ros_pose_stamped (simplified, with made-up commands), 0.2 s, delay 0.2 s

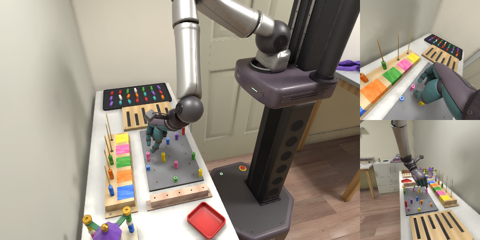R 541 99 67, 34 7 -94, 20 -98 0, 11, tips 15 28 124, 15 65 125, 7 43 74, -10 40 66, -21 39 59. Base. Camera 614 699 611, -23 -78 -59, -96 29 -1
pose: {position: {x: 0.5407, y: 0.0987, z: 0.0672}, orientation: {x: -0.979, y: -0.101, z: -0.174, w: 0.018}}
gripper: {position: 0.0113}
thumb: {thumb_x: 0.0148, thumb_y: 0.0279, thumb_z: 0.1243}
index: {index_x: 0.0151, index_y: 0.0653, index_z: 0.1250}
middle: {middle_x: 0.0067, middle_y: 0.0431, middle_z: 0.0738}
ring: {ring_x: -0.0100, ring_y: 0.0401, ring_z: 0.0660}
little: {little_x: -0.0211, little_y: 0.0390, little_z: 0.0593}
base: {forward: 0.0000, left: 0.0000, turn_left: 0.000}

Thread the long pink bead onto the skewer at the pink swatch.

pose: {position: {x: 0.5397, y: 0.0957, z: 0.0603}, orientation: {x: -0.980, y: -0.101, z: -0.173, w: 0.018}}
gripper: {position: 0.0112}
thumb: {thumb_x: 0.0148, thumb_y: 0.0288, thumb_z: 0.1243}
index: {index_x: 0.0150, index_y: 0.0650, index_z: 0.1249}
middle: {middle_x: 0.0066, middle_y: 0.0432, middle_z: 0.0740}
ring: {ring_x: -0.0101, ring_y: 0.0402, ring_z: 0.0661}
little: {little_x: -0.0213, little_y: 0.0397, little_z: 0.0586}
base: {forward: -0.0001, left: 0.0000, turn_left: 0.000}
